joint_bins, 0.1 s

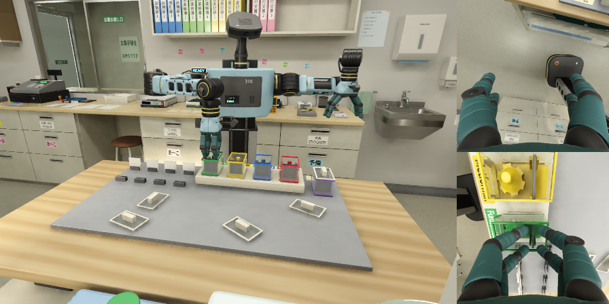R joints 96 29 -93 83 94 -90 63, 529 -113 969, 1 0 -100, 99 -16 1, 12, tips 18 -14 131, 19 14 131, -19 14 131, -19 -14 131. L joints 116 103 -88 125 -78 116 -65, 301 421 1065, 0 0 -100, 0 -100 0, 112, tips 19 66 131, 19 -66 131, -19 -66 131, -19 66 131. Torso joints 674. Base. Camera 1382 -48 1281, -94 -1 -34, -1 100 0

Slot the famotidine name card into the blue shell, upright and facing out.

129 130 129 129 129 126 128 37 128 128 128 128 128 128 128 128 128 128 128 128 128 128 128 128 128 128 128 255 128 128 128 128 128 128 128 128 128 128 128 128 128 128 128 128
